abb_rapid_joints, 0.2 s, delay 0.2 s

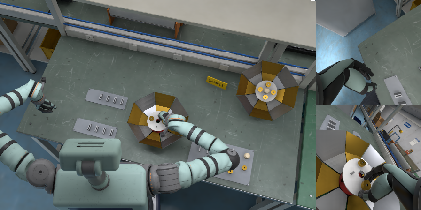R joints 25 67 -46 122 57 -59 48, 397 -232 108, -1 -1 -100, 87 49 -2, 30, tips 13 18 104, 20 60 106, 6 60 105. L joints 96 80 -111 104 -97 78 -70, 428 320 217, -1 -59 -80, 15 -80 59, 16, tips 13 -25 105, 20 -54 105, 6 -54 106. Torso joints 336. Base. Camera -234 -222 1718, 41 1 -91, 0 -100 -1
T_ROB_R: MoveAbsJ [24.7,66.8,-46.3,121.6,56.8,-58.7,48.1], vmax, fine, tool0;
T_ROB_R: g_MoveTo 29.7;
T_ROB_R: Set_thumb [13.1,17.9,104.5];
T_ROB_R: Set_index [20.5,60.2,105.8];
T_ROB_R: Set_middle [5.5,60.1,105.0];
T_ROB_L: MoveAbsJ [95.9,79.7,-110.8,104.0,-97.0,78.2,-70.4], vmax, fine, tool0;
T_ROB_L: g_MoveTo 16.5;
T_ROB_L: Set_thumb [12.6,-24.9,104.7];
T_ROB_L: Set_index [20.3,-53.9,105.4];
T_ROB_L: Set_middle [5.6,-54.1,105.7];
Set_torso [335.6];
Set_base [0.0,0.0,0.0];

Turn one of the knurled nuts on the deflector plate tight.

T_ROB_R: MoveAbsJ [38.6,69.1,-56.3,104.8,113.2,-54.5,-35.7], vmax, fine, tool0;
T_ROB_R: g_MoveTo 30.2;
T_ROB_R: Set_thumb [12.9,17.1,104.5];
T_ROB_R: Set_index [20.6,60.3,105.8];
T_ROB_L: MoveAbsJ [95.9,79.7,-110.8,104.1,-97.0,78.2,-70.4], vmax, fine, tool0;
T_ROB_L: g_MoveTo 16.7;
T_ROB_L: Set_thumb [12.7,-24.7,104.7];
T_ROB_L: Set_index [20.2,-53.1,105.4];
T_ROB_L: Set_middle [5.5,-53.7,105.7];
